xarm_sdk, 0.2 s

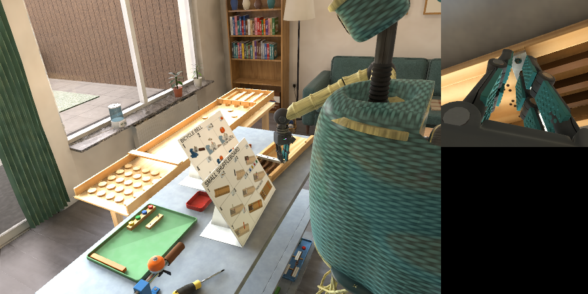R 578 -602 64, 0 0 -100, 62 79 0, 17. Base. Camera -88 845 928, 53 -72 -44, -82 -56 -8
arm.set_servo_cartesian([577.5, -601.9, 64.0, -179.8, 0.0, 142.0])
arm.set_gripper_position(125)
base.move(0.0, 0.0, 0.0)

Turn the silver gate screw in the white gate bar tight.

arm.set_servo_cartesian([580.4, -595.6, 63.3, -179.9, -0.3, 167.6])
arm.set_gripper_position(127)
